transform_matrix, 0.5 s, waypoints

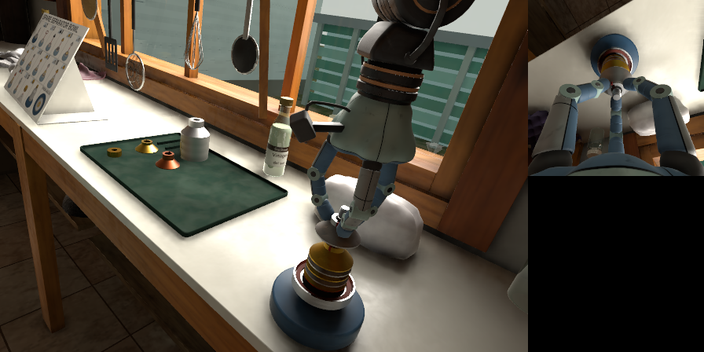R 556 -154 155, 0 3 -100, 41 91 3, 23, tips 0 -19 147, 17 10 147, -16 10 146. Base. Camera 326 -442 351, 34 84 -41, 94 -30 16
matrix: -0.912 0.409 0.000 0.556 0.409 0.912 0.031 -0.154 0.013 0.028 -1.000 0.155; gripper: 0.023; thumb: 0.000 -0.019 0.147; index: 0.017 0.010 0.147; middle: -0.016 0.010 0.146
base: 0.000 0.000 0.000

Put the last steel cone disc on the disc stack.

matrix: -0.912 0.409 0.001 0.555 0.409 0.912 0.031 -0.154 0.012 0.028 -1.000 0.129; gripper: 0.008; thumb: 0.000 -0.015 0.145; index: 0.013 0.007 0.145; middle: -0.012 0.007 0.144
